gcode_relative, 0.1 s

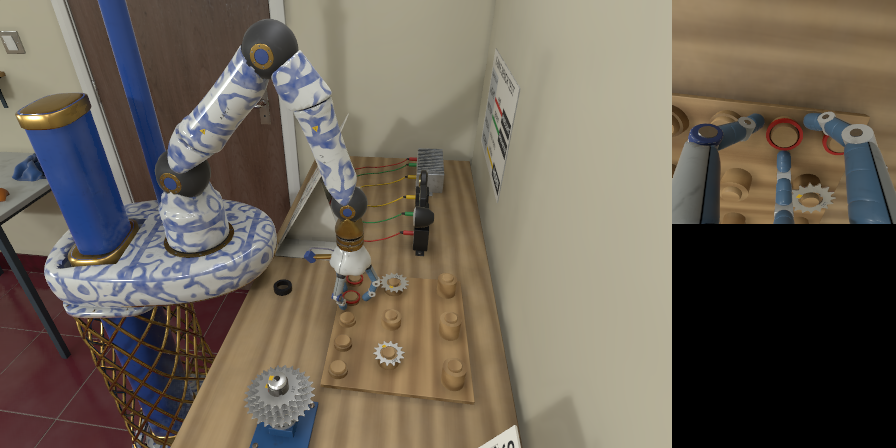R 411 -70 847, 0 0 -100, 53 85 0, 52, tips 0 -34 147, 30 17 147, -30 17 147. Base. Camera 403 -838 1553, -2 84 -55, 100 0 -3

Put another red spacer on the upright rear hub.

G91 G1 X0.0 Y0.0 Z0.0 A0.0 B0.0 C0.0 S50.0
M100 (thumb) 0.0 2.6 -0.3
M100 (index) -2.6 -1.6 0.0
M100 (middle) 2.1 -1.1 0.0
